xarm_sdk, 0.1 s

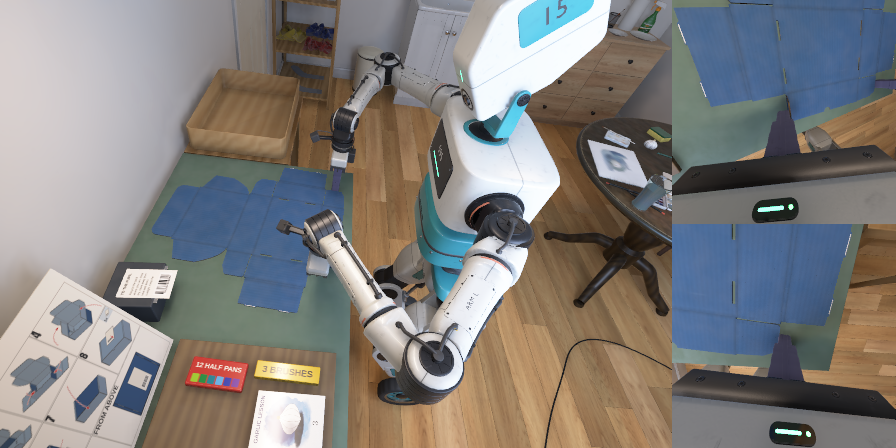R 378 -192 12, 0 -1 -100, -5 -100 1, 0. L 395 167 72, -1 -37 -93, -4 -93 37, 0. Base. Camera 398 710 826, -3 -67 -74, -99 -8 11
right.set_servo_cartesian([378.2, -192.0, 12.1, 179.6, 0.0, -2.6])
right.set_gripper_position(0)
left.set_servo_cartesian([395.2, 167.4, 71.9, 158.3, -0.1, -2.5])
left.set_gripper_position(0)
base.move(0.0, 0.0, 0.0)

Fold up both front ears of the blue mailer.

right.set_servo_cartesian([378.7, -190.7, 12.1, 180.0, -0.1, -2.6])
right.set_gripper_position(2)
left.set_servo_cartesian([393.5, 127.1, 60.0, 155.0, -0.1, -2.5])
left.set_gripper_position(3)
